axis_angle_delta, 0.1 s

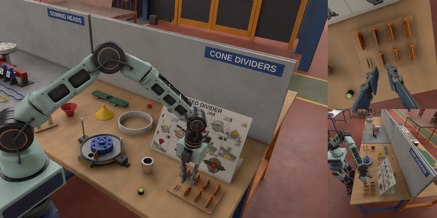R 420 -411 941, -1 1 -100, 0 -100 -1, 23. Base. Camera -275 -724 1714, 72 46 -52, 56 -83 5

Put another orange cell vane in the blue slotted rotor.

position: 0.1 -0.2 -0.9; rotation: -0.58 -0.74 -0.34 0.9
base: 0.0 0.0 0.0
